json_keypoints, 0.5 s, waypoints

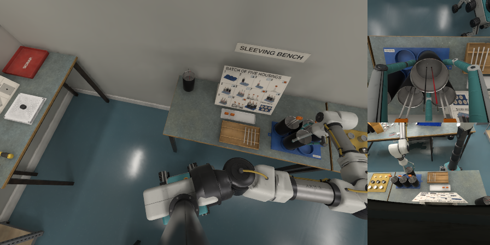R 131 -779 160, -1 1 -100, 83 55 0, 83, tips 0 -46 199, 42 25 199, -42 25 199. Base. Camera 30 -29 1159, 35 -8 -93, -24 -97 -1
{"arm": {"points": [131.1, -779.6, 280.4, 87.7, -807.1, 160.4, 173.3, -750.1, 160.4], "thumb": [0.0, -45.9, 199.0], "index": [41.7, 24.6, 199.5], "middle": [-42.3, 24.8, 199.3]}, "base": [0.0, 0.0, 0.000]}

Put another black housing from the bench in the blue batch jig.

{"arm": {"points": [129.6, -785.8, 276.1, 92.3, -810.3, 156.4, 165.5, -761.7, 155.9], "thumb": [0.0, -26.5, 196.2], "index": [12.8, 9.4, 193.5], "middle": [-14.1, 8.6, 193.6]}, "base": [0.2, -0.4, 0.001]}
